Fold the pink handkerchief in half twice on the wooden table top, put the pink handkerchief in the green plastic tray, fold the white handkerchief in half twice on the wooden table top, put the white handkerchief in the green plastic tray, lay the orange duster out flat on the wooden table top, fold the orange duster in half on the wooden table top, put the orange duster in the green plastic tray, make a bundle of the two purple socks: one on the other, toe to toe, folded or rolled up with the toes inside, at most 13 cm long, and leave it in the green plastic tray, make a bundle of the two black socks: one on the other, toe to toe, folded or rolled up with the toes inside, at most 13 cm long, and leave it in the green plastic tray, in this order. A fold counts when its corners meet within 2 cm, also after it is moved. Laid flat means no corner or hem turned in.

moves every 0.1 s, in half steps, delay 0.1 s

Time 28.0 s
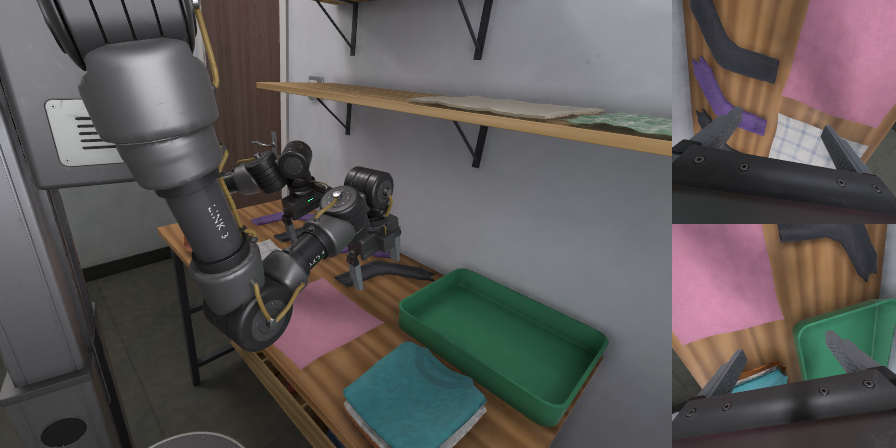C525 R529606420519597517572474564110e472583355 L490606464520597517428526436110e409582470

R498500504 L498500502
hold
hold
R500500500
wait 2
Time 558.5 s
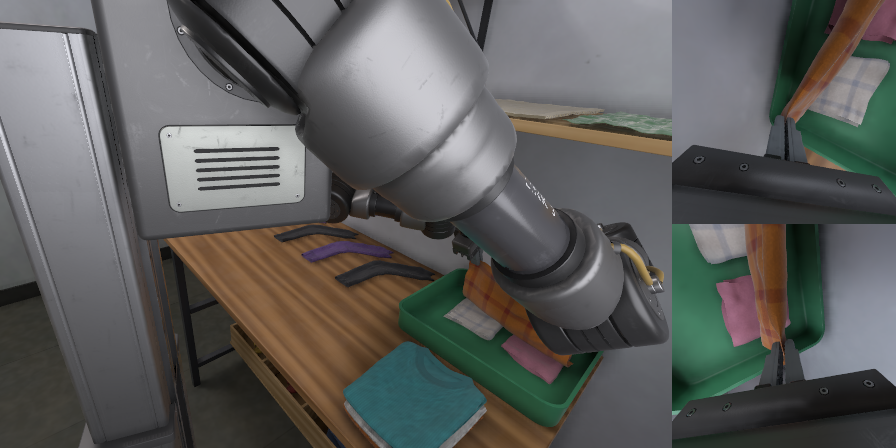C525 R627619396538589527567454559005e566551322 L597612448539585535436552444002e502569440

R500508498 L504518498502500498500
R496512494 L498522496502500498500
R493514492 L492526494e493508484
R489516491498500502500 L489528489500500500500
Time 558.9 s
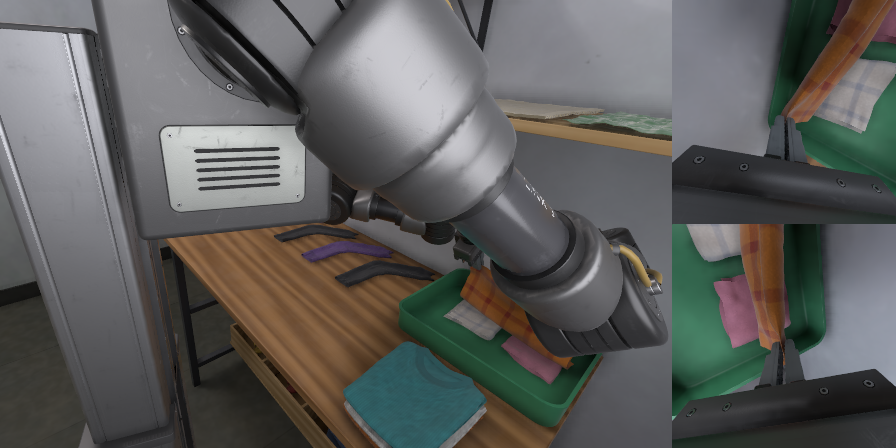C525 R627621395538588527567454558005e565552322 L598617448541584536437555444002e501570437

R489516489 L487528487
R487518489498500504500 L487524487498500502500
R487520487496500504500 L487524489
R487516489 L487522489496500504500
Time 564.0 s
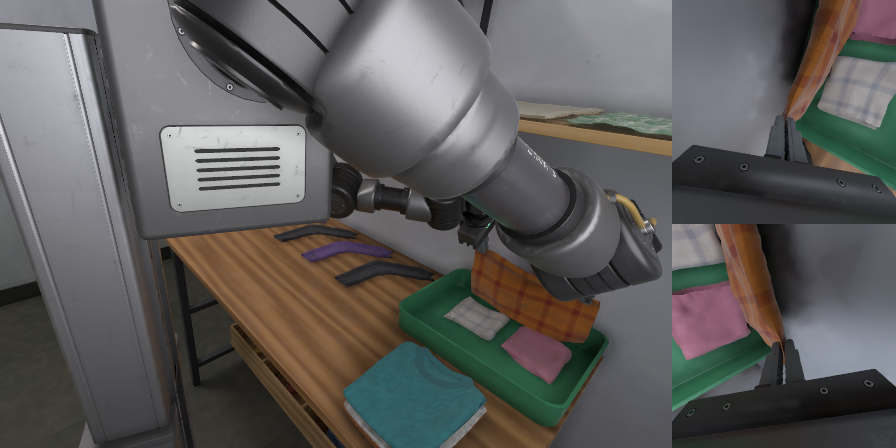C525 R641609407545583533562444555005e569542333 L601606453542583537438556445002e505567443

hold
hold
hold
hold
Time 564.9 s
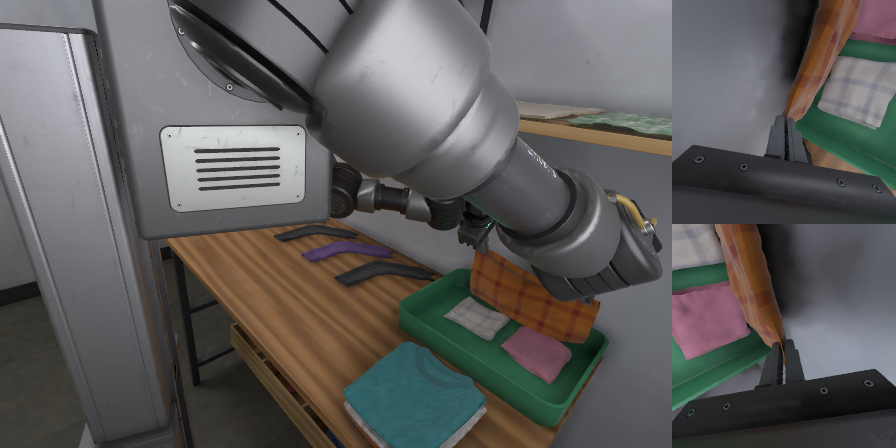C525 R641609407545583533562444555005e569542333 L601606453542583537438556445002e505567443

R500508500 L502508502
R500510500 L502514502
R498510500 L502514500
R498512500 L502516500
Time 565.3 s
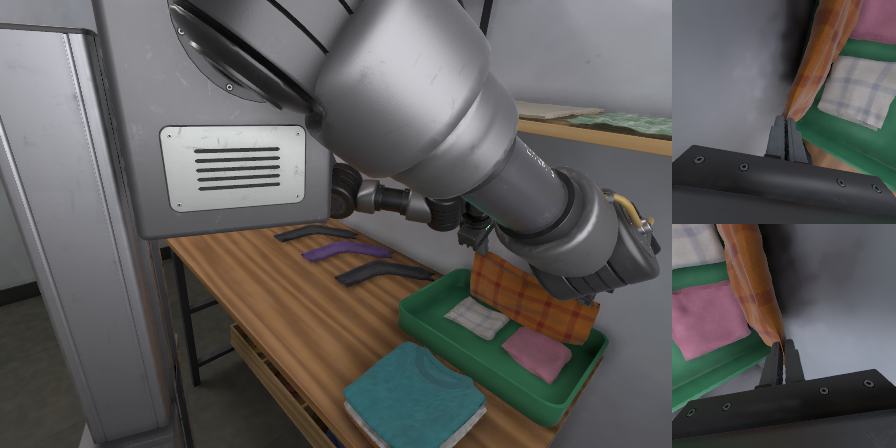C525 R641610407545583533562444555005e569542334 L601608453542583537438556445002e505567442

R498514500 L502516500
R498516500 L500520500
R498518500 L500522500
R498522498 L498526500
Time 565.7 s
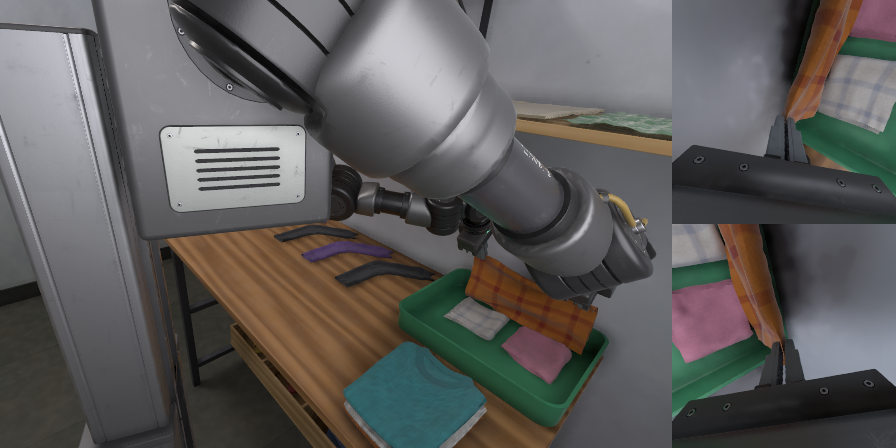C525 R641613407545583533562444555005e568542335 L602611453542583537438556445002e504567440

R496524498 L496526500
R494526496 L494528496
R492526494 L492530494
R491526491 L493528492e493506482
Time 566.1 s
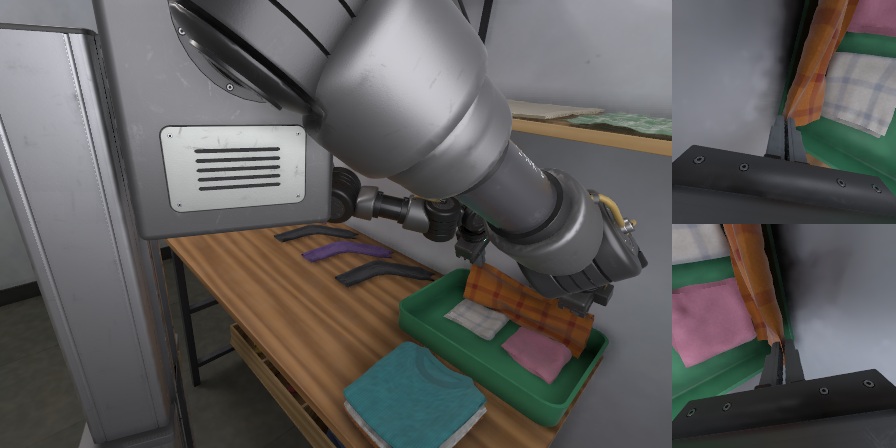C525 R640617406545583533562444555005e567543337 L601617453542583537438556445002e503568439

R489526491 L491526491
R489524491 L489524489
R491520489 L489524491500500502500
R491518491 L489522491498500502500
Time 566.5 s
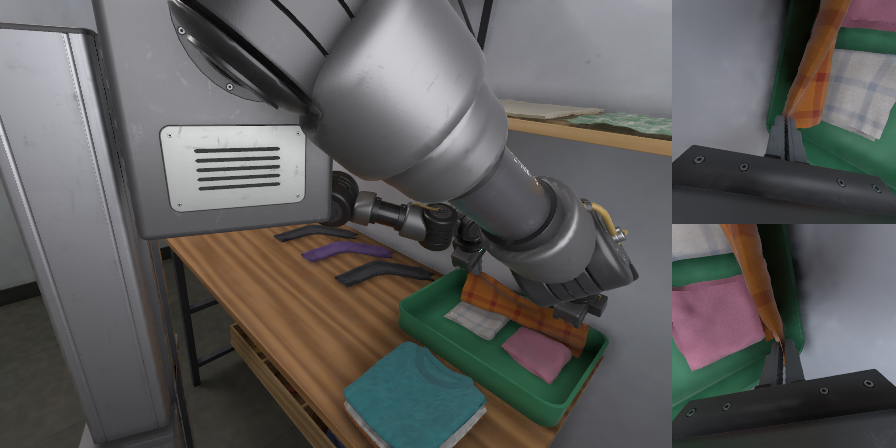C525 R638623404545583533562444555005e565546336 L599622451542583537438556445002e502570436

R491518491500500502500 L489520491
R491516491 L489516491
R491514491 L491514491
R491512491 L491512491
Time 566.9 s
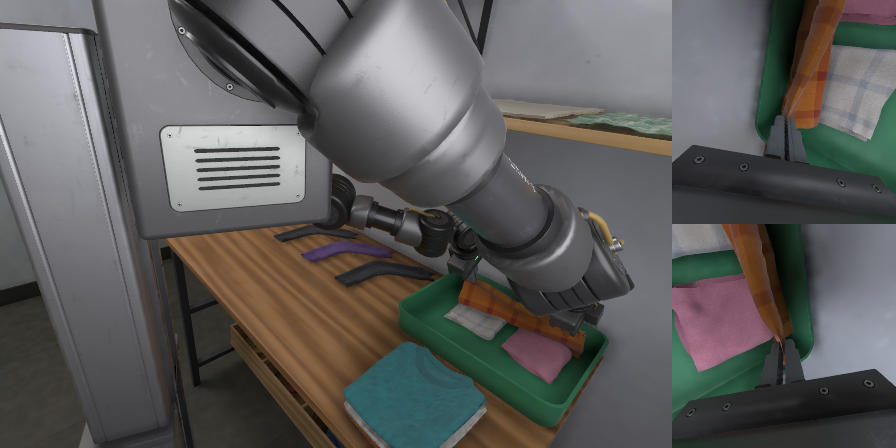C525 R636626403545583533562445555005e564548334 L597626449541584536437555445002e500571434

R490508493 L491512491
R492508494 L491508491
R494506496 L492506494
R496504498498500500500 L496504496
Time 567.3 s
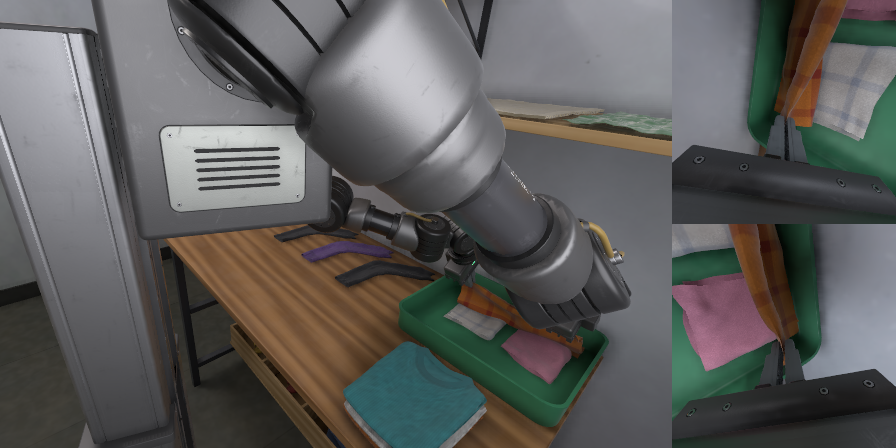C525 R634629401545583533563445555005e563550332 L595629448541584536437555445002e499572434

L498502500500500502500
hold
L500500500
hold
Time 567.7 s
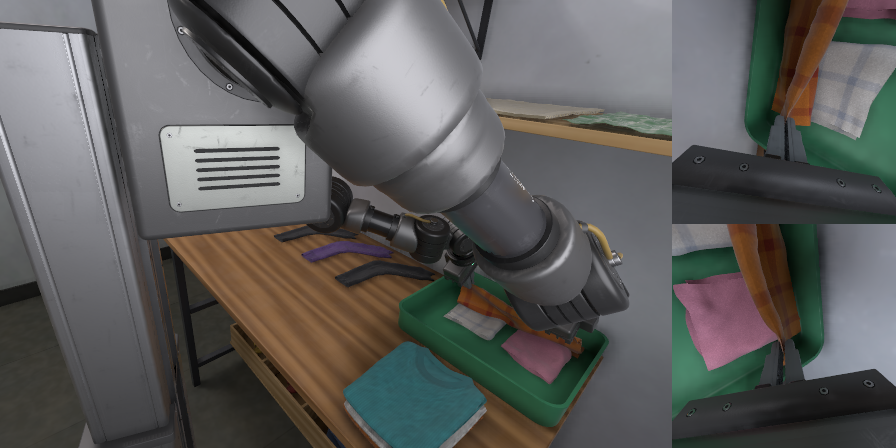C525 R634629401545584532563445556005e563550332 L595629447540584536437554445002e499572433

hold
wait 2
R496496496500500502500
R492492494 L498500500
R489490489 L498500498498500500500
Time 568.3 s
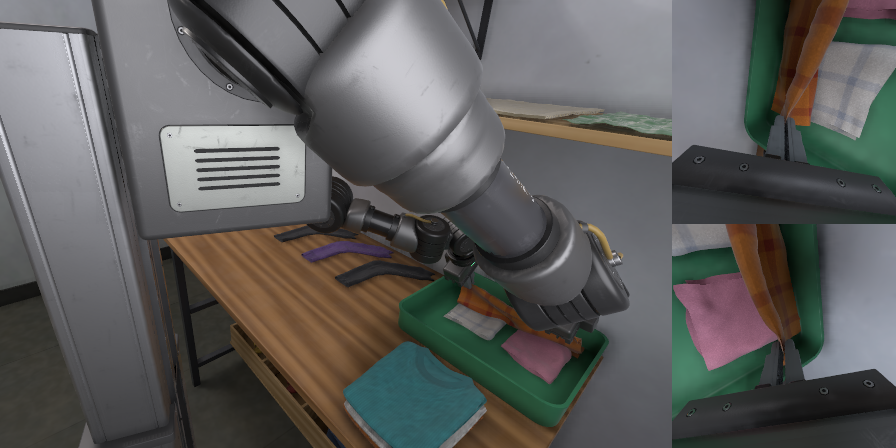C525 R634629401544584532563446556005e563550331 L595629447540584536437554445002e499572433

R487490489500500502500 L496502496
R485490485498500502500 L496502496
R483488483498500502500 L494504496
R479492483498500504500 L494504494500500502500
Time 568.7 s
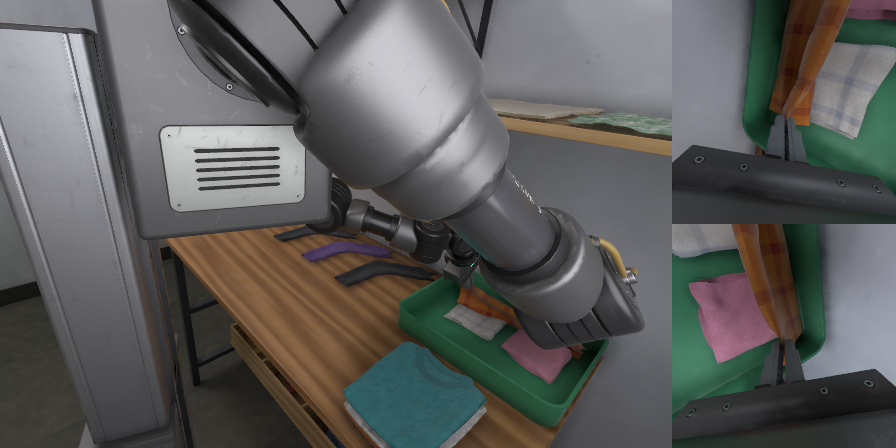C525 R631627398543585531563447556005e563553324 L594630446540584536437554444002e498572433

R477496481498500504500 L492504494498500502500
R477498481496500504500 L493504492498500502500
R479498481496500504500 L492506494498500504500
R481500483496500504500 L493506492498500504500
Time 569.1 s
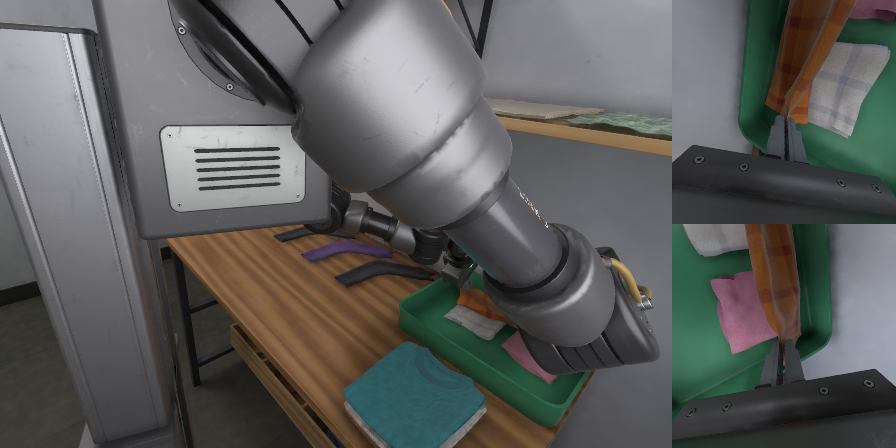C525 R627626394541586530565449557005e563555320 L593631445539585535436553444002e497573433

R485502485498500504500 L494506494
R487502489498500504500 L494504494498500502500
R489502491 L494502496
R492502495 L496502498
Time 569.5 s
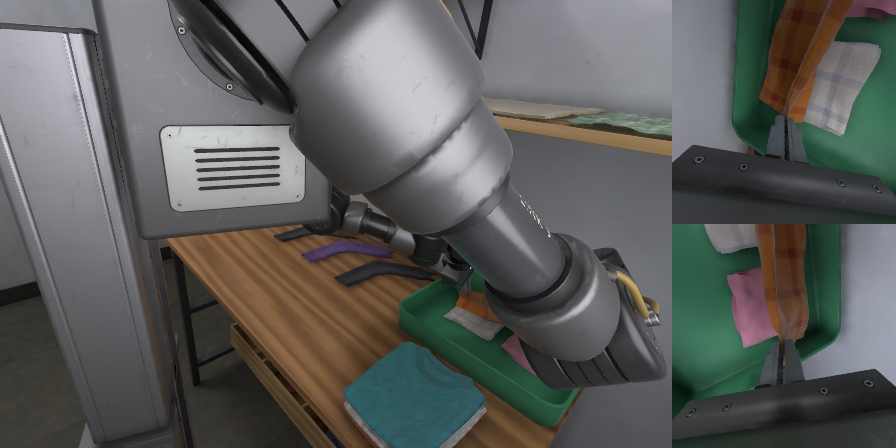C525 R624626391539588528566452558005e562556316 L592632444538586534435550443002e497573432

hold
hold
hold
R498504498 L498502498
R496508498498500502500 L496504496498500502500
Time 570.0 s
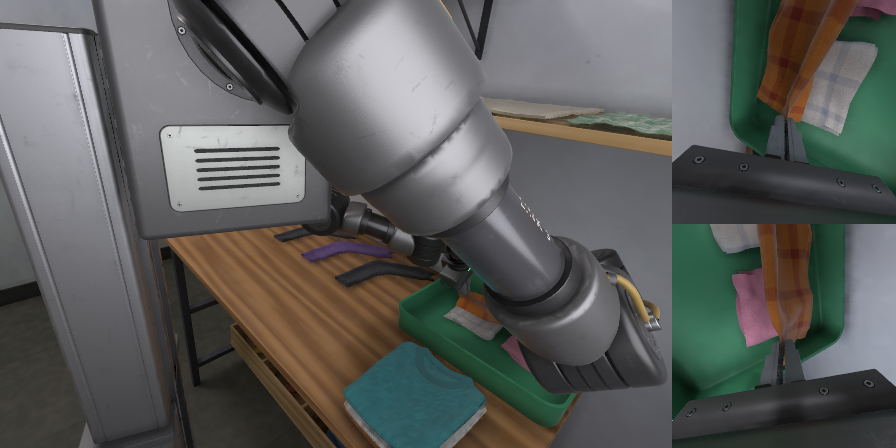C525 R623626391539588528566453558005e562556316 L591632443537587533435550443002e497573432

R494514496 L494506496
R494514496 L492506495498500502500
R492518494498500502500 L488510493498500502500
R492520494 L487510491498500504500
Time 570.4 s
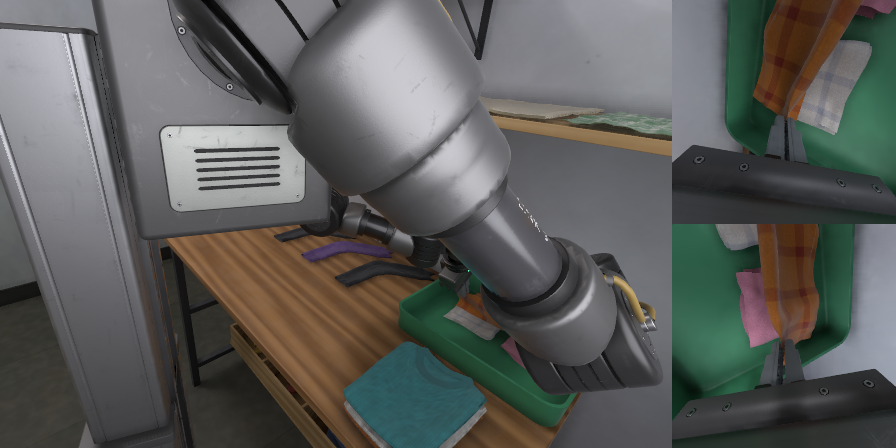C525 R622629390538589526567454559005e561557316 L590634442536588532434548442002e496574431

R490524493498500502500 L487512489498500504500
R491526491498500504500 L487512489496500504500
R490522493496500504500 L485514489496500506500
R492520494496500506500 L487512489496500506500
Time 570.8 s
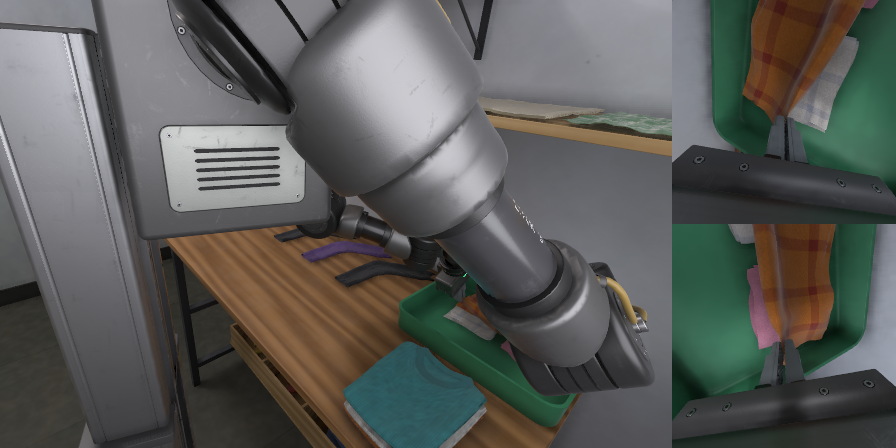C525 R620634388536590525568456559005e560558317 L587636440534589530433545441002e495574430

R492518494496500506500 L487510489496500504500
R495516492496500506500 L489510491496500504500
R492514494496500504500 L491508491
R494510496496500504500 L492506494498500502500
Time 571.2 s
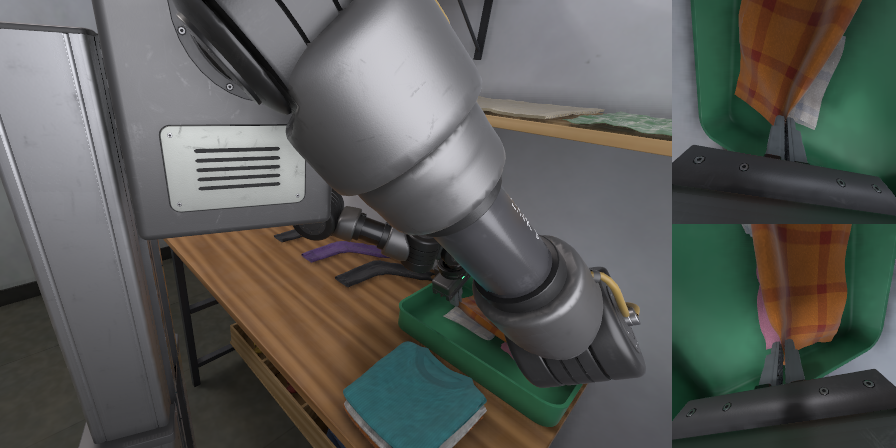C525 R619638387533592522569461561005e560558319 L585638438531591527432542440002e494575429

L494504496
hold
hold
R500498500500500500513 L500496500500500500516
R500494500 L500492500
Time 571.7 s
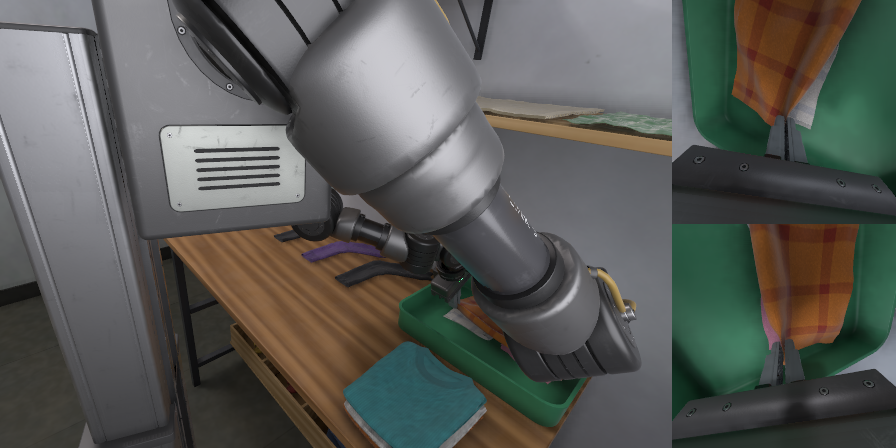C525 R618639387531593521570463561005e560557320 L584639438531591527432541440002e493575429

hold
hold
hold
hold
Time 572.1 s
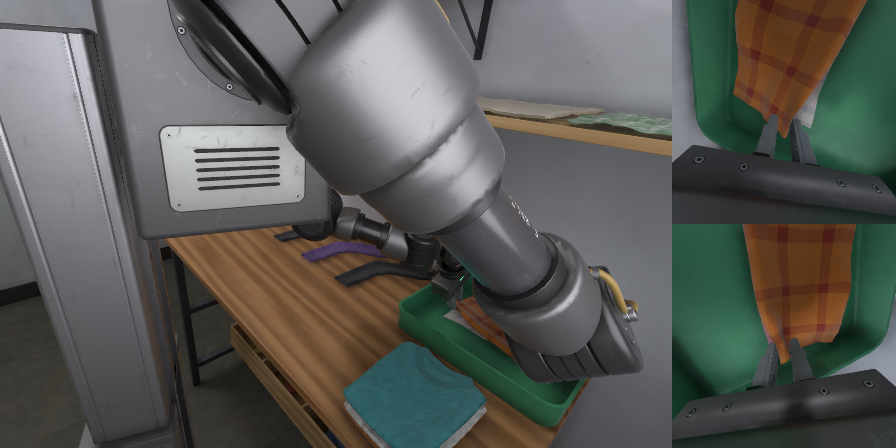C525 R618638387531593521570463561018e560557320 L584638438531591527432541440019e493575429

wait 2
R496494498 L498494498500500500503
R494486496500500500505 L494486496500500500505
R494480494 L492480494
R494476496500500500506 L492478494
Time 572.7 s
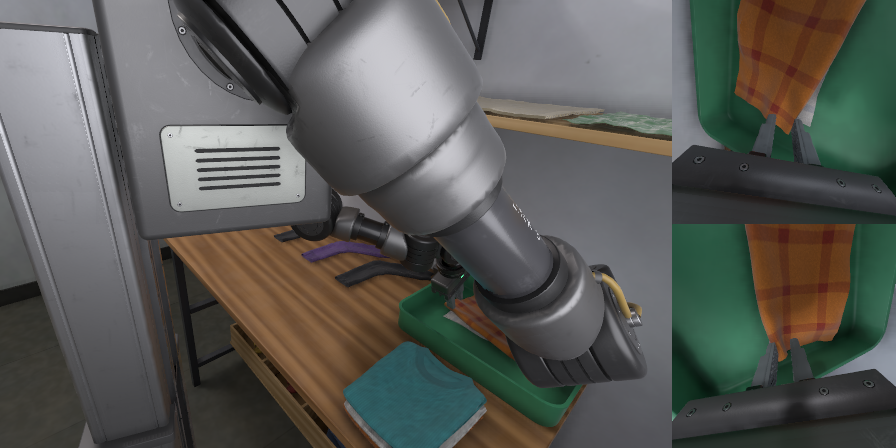C525 R617636386531593521570463561018e560558319 L584636437531591527432541440024e493575430

R494472494 L492474494
R492468494 L491470491
R490466493 L490464493
R488462495 L488462493500500500503
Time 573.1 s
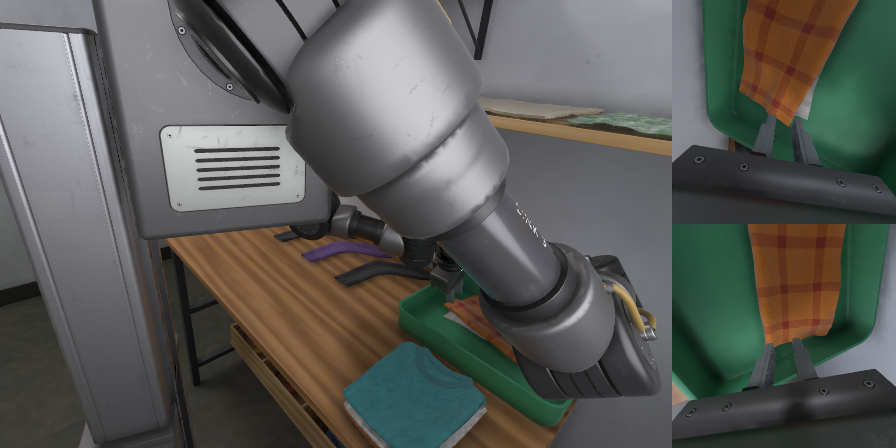C525 R616630385532593521570463561024e561558315 L582631436531591527431541440024e491576432

R488460495 L488460493
R488460495 L488460493
R488464497 L488462495
R490466499 L488468495
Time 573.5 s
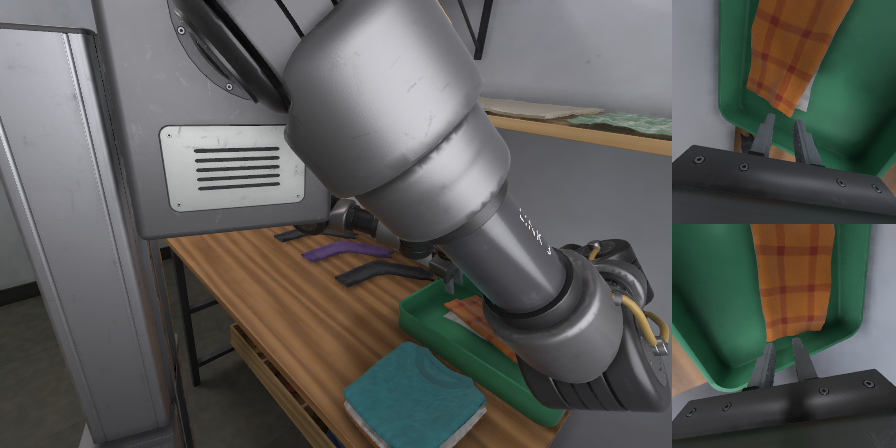C525 R614622384532593521569462561024e561558312 L580623434531591527432541440027e491576437

R492472501 L492472497
R494474502 L494474500
R494478502 L494478500
R494482500 L494482498
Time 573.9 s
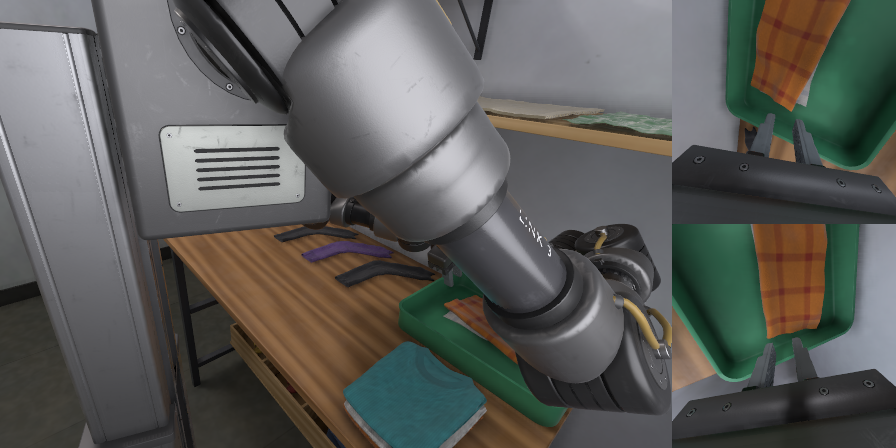C525 R612616384532593521569463561024e561558312 L578616434531591527432541440027e493574444

R496490500
L498496500500500502500
hold
hold
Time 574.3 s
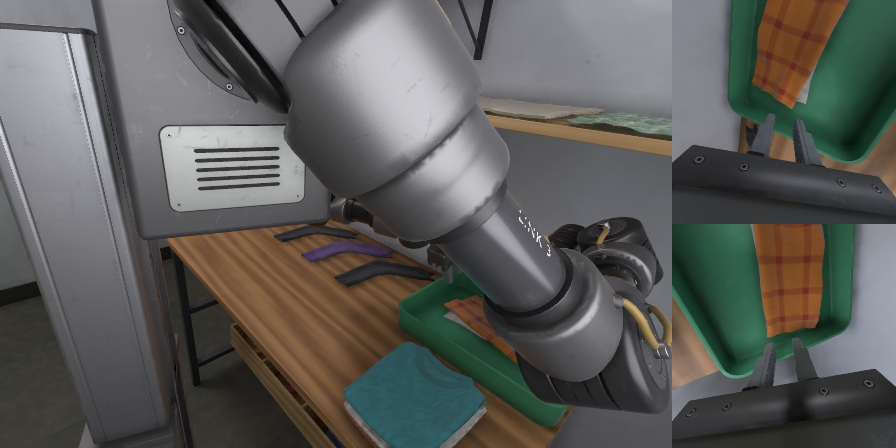C525 R612615384532593521570463561024e561558312 L577615434530591527431541440027e493574445

hold
R502510496500500502497
R504522494498500504492
R507532490494500506500
R507540490492500507493
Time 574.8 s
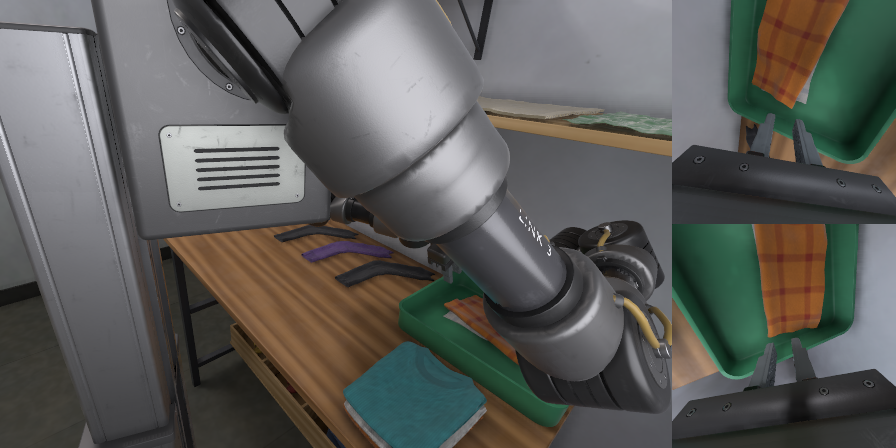C525 R612617383530593520570464562016e561557312 L577615434530591527431540440027e493574445

R509548489491500509500
R509554491491500511491 L500500500
R506558492491500511500
R502558494489500511500
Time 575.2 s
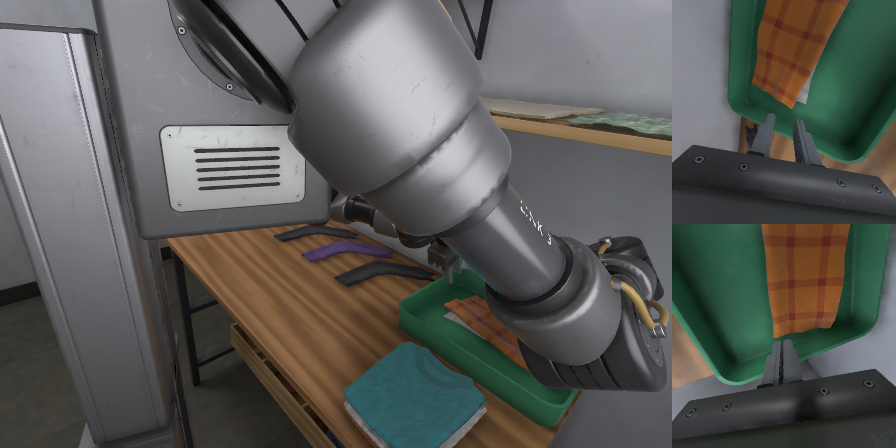C525 R614626381524596515572472563000e563556317 L577615434530591527431540440027e493574445

R502552494492500507500
R502544498494500506500
R500536498496500504500
R500526500
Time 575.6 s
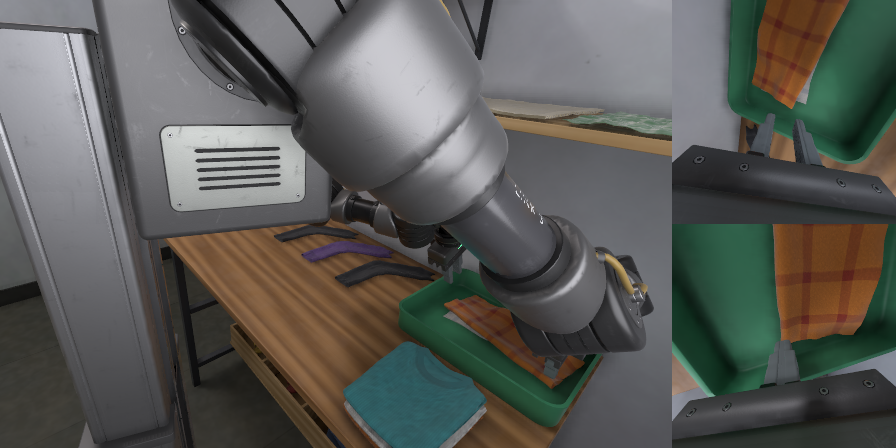C525 R614637380518598509574481565000e563553325 L577615434530591527431540440027e493574445

R498516500500500502500
hold
hold
R500500500
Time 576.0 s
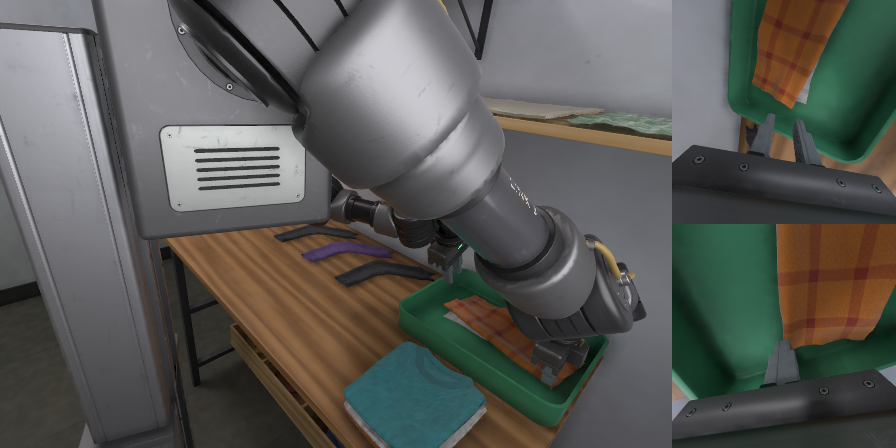C525 R614641380516598508574483565000e563552328 L577615434530591527431540440027e493574445

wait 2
R500502500
R500504500
R500508500
R500510500
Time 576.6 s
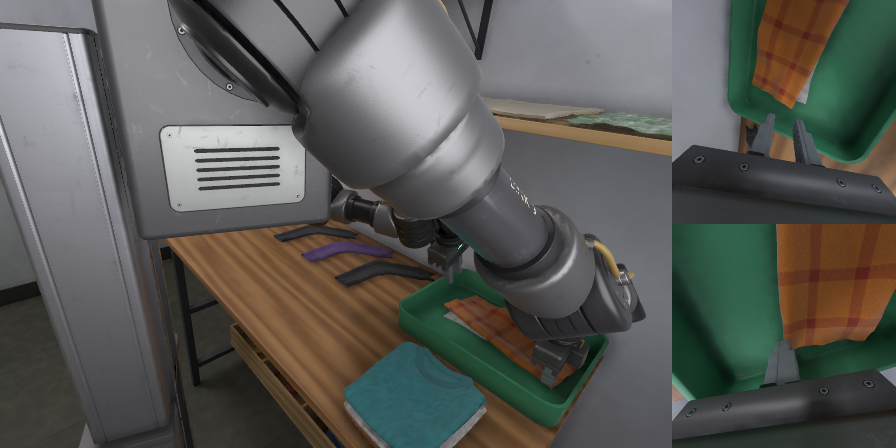C525 R615642380516598508574483565000e563552328 L577615434530591527431540440027e493574445

R500510500
R498506500
R500504500
hold
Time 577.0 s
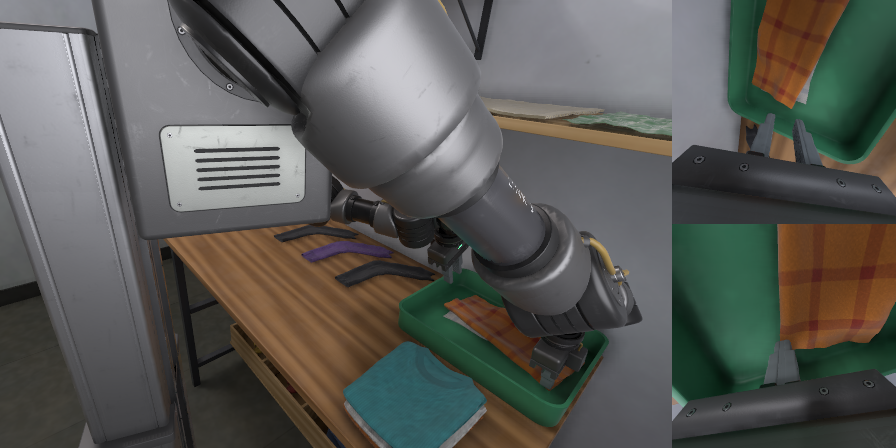C525 R614643380516598508574483565000e563552330 L577615434530591527431540440027e493574445

hold
hold
R500500500
R500502500
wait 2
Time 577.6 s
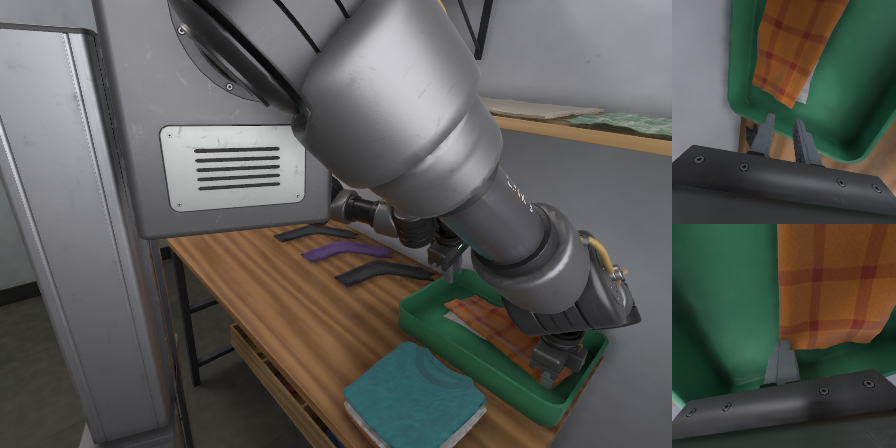C525 R615644380516598508574482565000e562552330 L577615434530591527431540440027e493574445

hold
hold
R498502500
R498504500
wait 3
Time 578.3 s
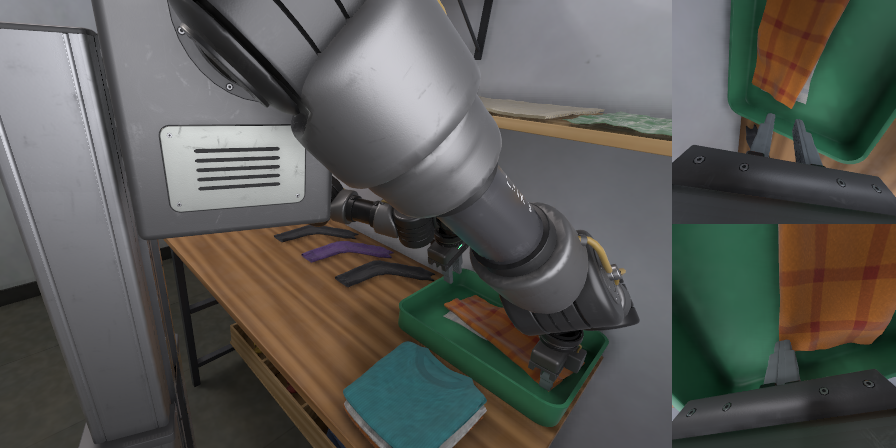C525 R614644380516598508574483565000e562552331 L577615434530591527431540440027e493574445

hold
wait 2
R500502500
R500504500
R500504500
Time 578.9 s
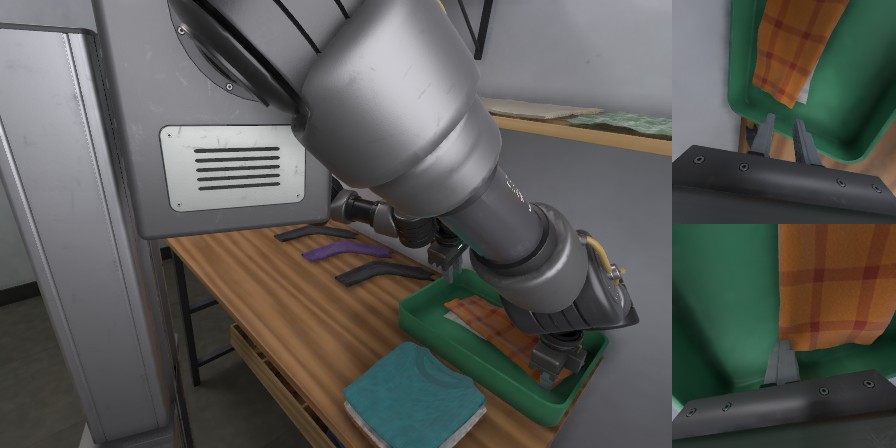C525 R614644380516598508574482565000e562552331 L577615434530591527431540440027e493574445

hold
hold
R498504498
R494504496
R491504491
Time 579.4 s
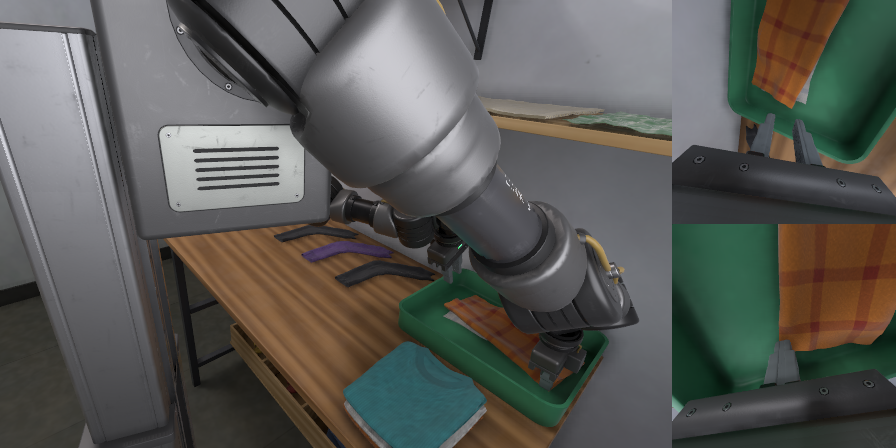C525 R614644380516598508574482565000e562552331 L577615434530591527431540440027e493574445

R487504489
R483504487
R483504487
R483504487
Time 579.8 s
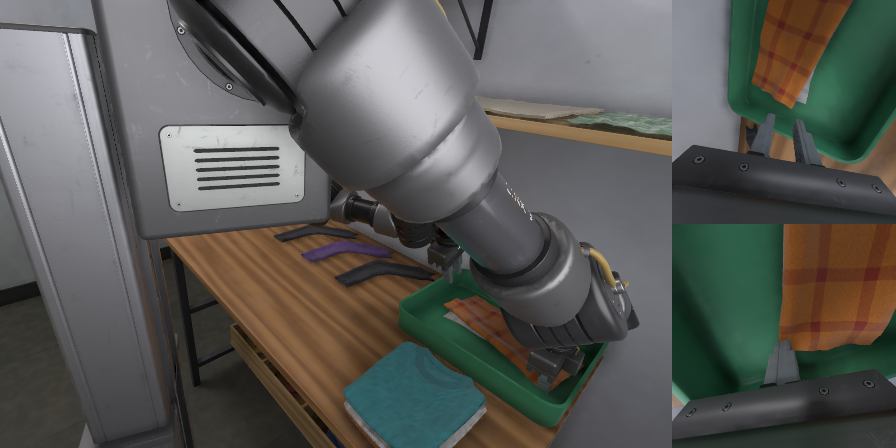C525 R612644379517598508574482565000e561554326 L577615434530591527431540440027e493574445

R483504489
R483504489
R485504489
R487504491
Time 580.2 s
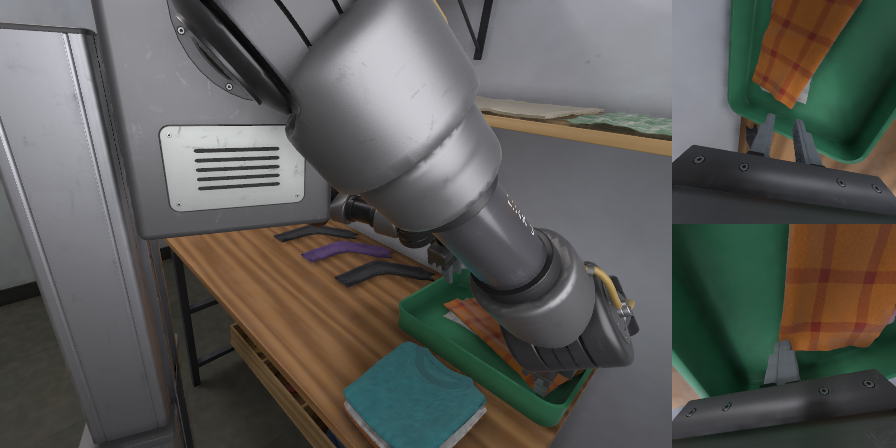C525 R609645376517598508574482565000e560558321 L577615434530591527431540440027e493574445

R490504493
hold
R496504498
hold
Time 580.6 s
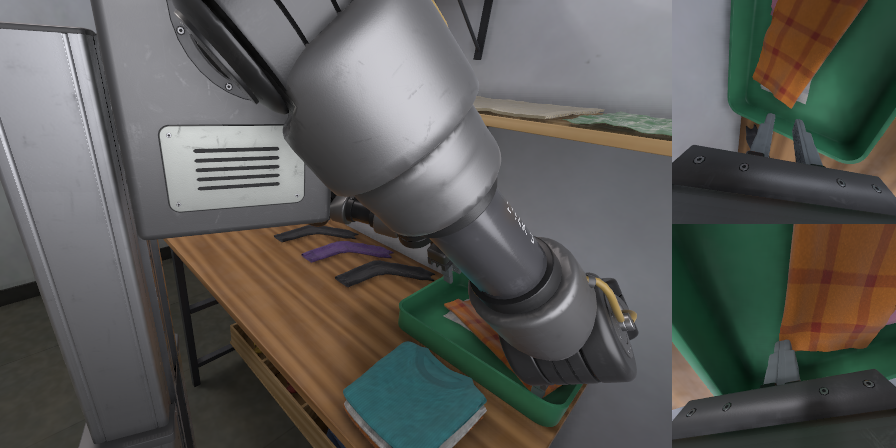C525 R608645375517598508574482565000e559558319 L577615434530591527431540440027e493574445

hold
R498494498498500500510
R498482498498500500509
R500470500
R502462504500500500516
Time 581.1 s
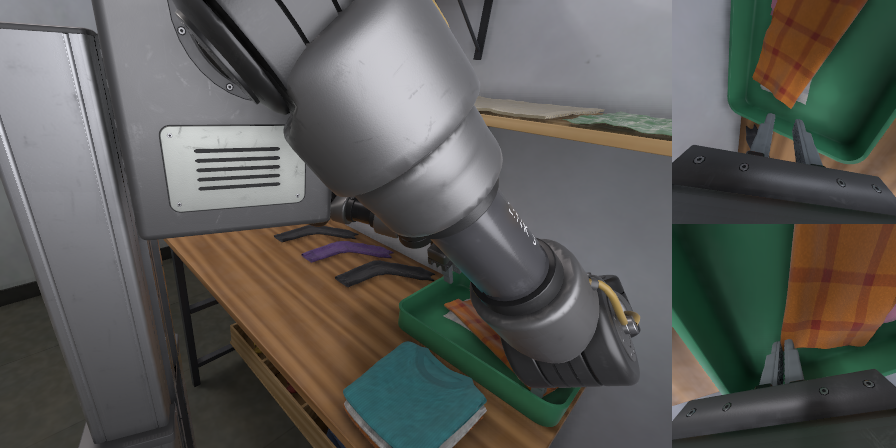C525 R607642375517598507574483565010e559558318 L577615434530591527431540440027e493574445

R504454506500500502500
R503450510498500504522
R503452512
R503458514498500502508
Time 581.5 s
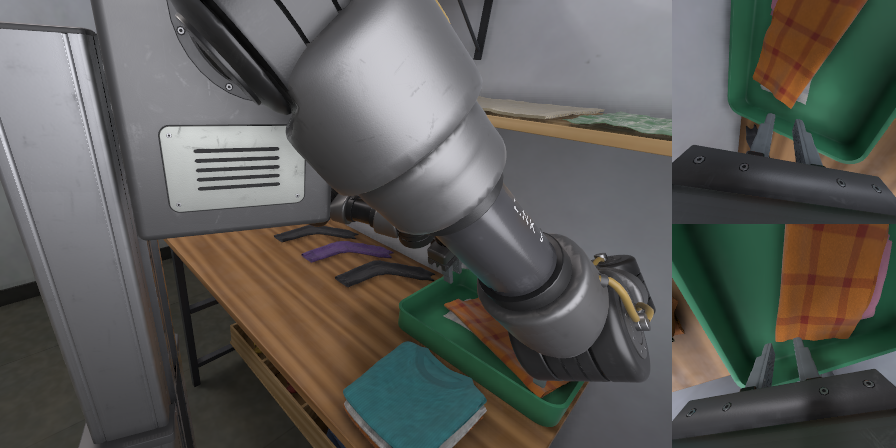C525 R608633376515599507574484565030e561556319 L577615434530591527431540440027e493574445

R503466514498500502500
R503474512498500502500
R502486506
hold
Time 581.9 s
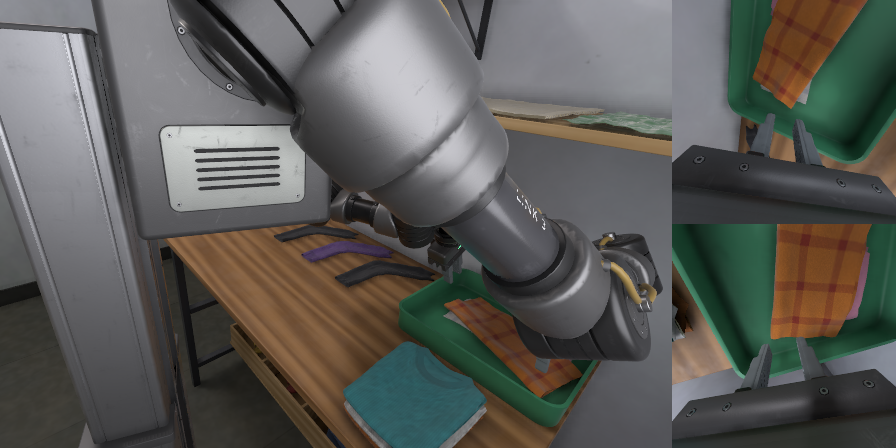C525 R609627379514599505574486565036e563553322 L577615434530591527431540440027e493574445

hold
hold
R498506500500506502500
R496514500500514504500
R494524498498522506500
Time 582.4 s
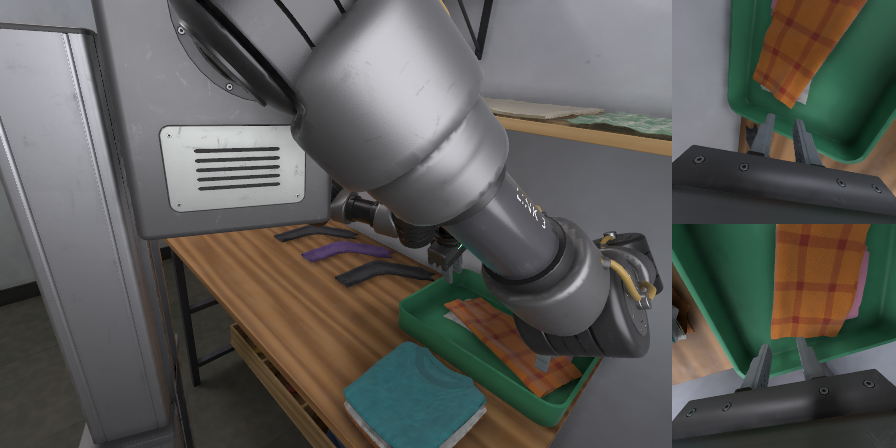C525 R608627379514599505576486563036e564553323 L577615434530591527431540440027e493574445

R496530496497528508500
R496538496497532510500
R496544500497534510500
R498544500497526508500
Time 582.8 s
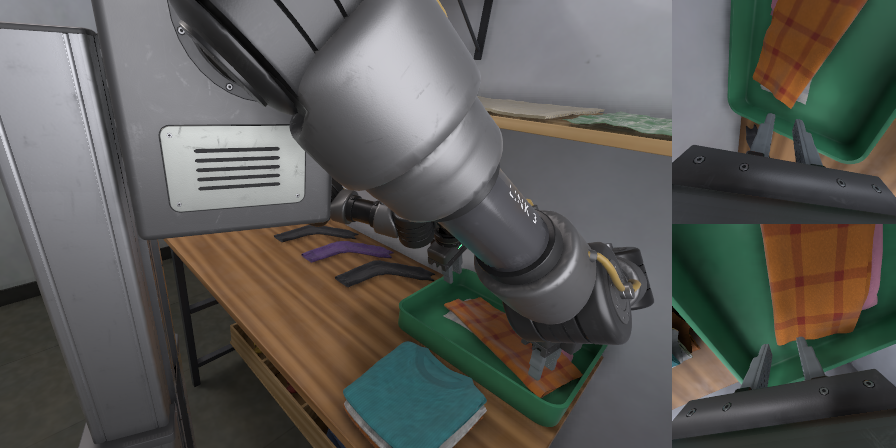C525 R608634378508600501588492547036e563553327 L577615434530591527431540440027e493574445

R498542502498516506500
R500536500498506504500
R498528500
R500514498500500500500
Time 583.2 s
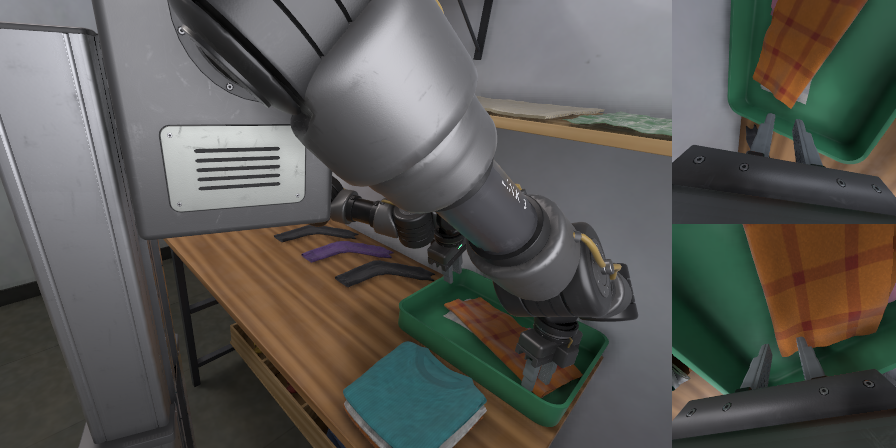C525 R607642378504600499592497538036e562550334 L577615434530591527431540440027e493574445

R500506498
hold
hold
hold
R500504500
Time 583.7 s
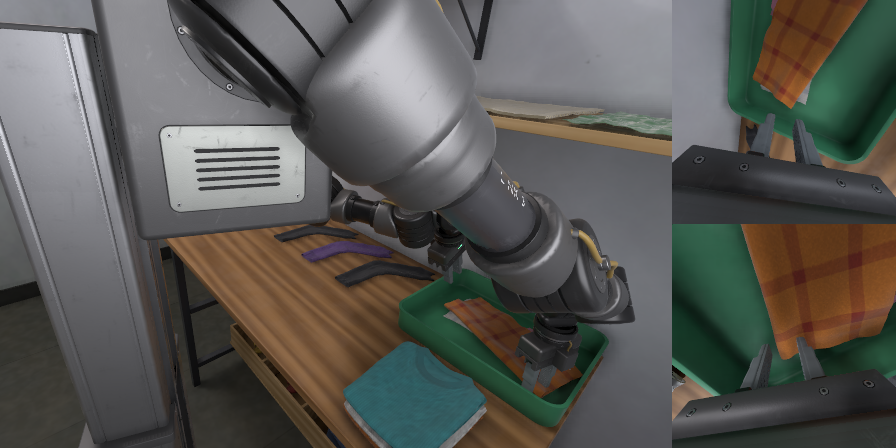C525 R608643378504600499592497538036e562550336 L577615434530591527431540440027e493574445

R500508500
R498508500
R498506500
R500506500
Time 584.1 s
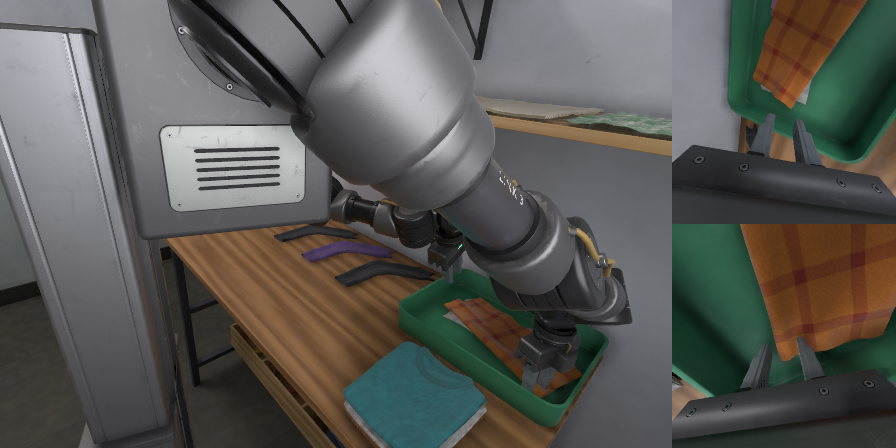C525 R607645378504600499592497538036e562550336 L577615434530591527431540440027e493574445

R500504500
hold
hold
hold
R500504500500500502494
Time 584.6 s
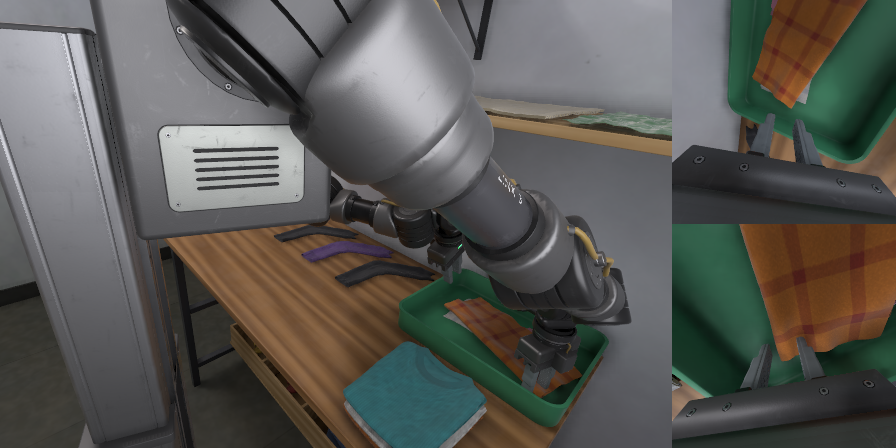C525 R608645378504600499592497538035e562550337 L577615434530591527431540440027e493574445

R502504500500500502490
R504504502
R502504502498500500495
R502504500
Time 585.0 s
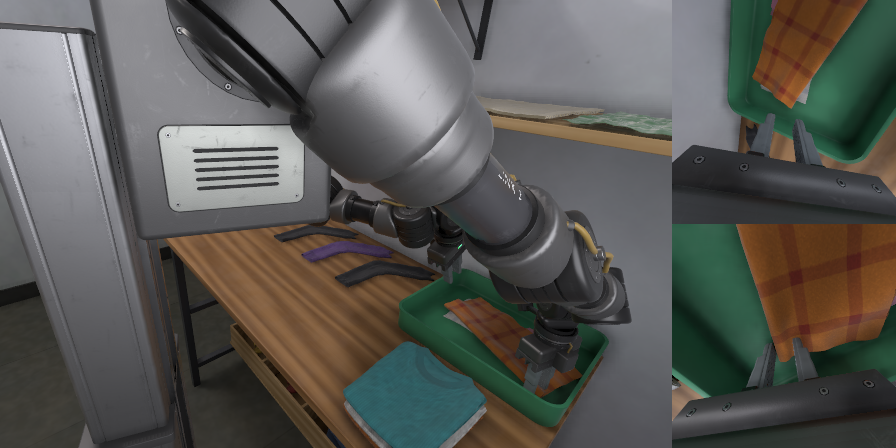C525 R608645379504600499592497538025e562548338 L577615434530591527431540440027e493574445

R502504500500500500495
R504504500
R506504500500500502495
R506504502e499496510
